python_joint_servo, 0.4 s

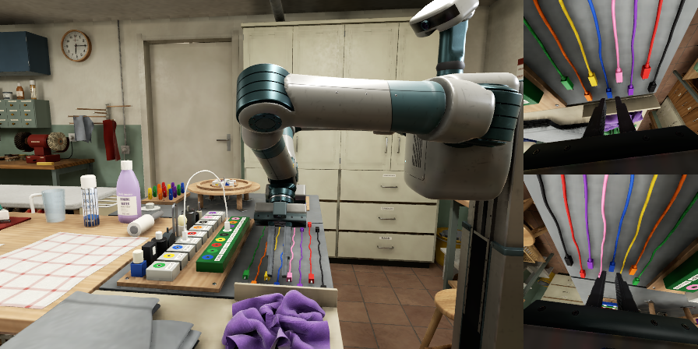R joints 92 17 -118 114 -95 102 6, 486 -201 42, 1 -63 -78, 100 2 -1, 22. L joints 97 19 -125 116 -94 97 8, 477 227 42, -1 63 -78, -100 -2 0, 22. Torso joints 733. Base. Camera 405 964 387, 14 -98 -16, -99 -15 0
right.servo_j([1.612, 0.304, -2.066, 1.982, -1.663, 1.787, 0.107])
right.gripper.move(0.022)
left.servo_j([1.687, 0.323, -2.175, 2.029, -1.635, 1.686, 0.144])
left.gripper.move(0.022)
torso.move(0.733)
base.move(0.000, 0.000, 0.000)

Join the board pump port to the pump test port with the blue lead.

right.servo_j([1.595, 0.299, -2.075, 1.971, -1.678, 1.780, 0.108])
left.servo_j([1.670, 0.317, -2.182, 2.010, -1.650, 1.679, 0.140])
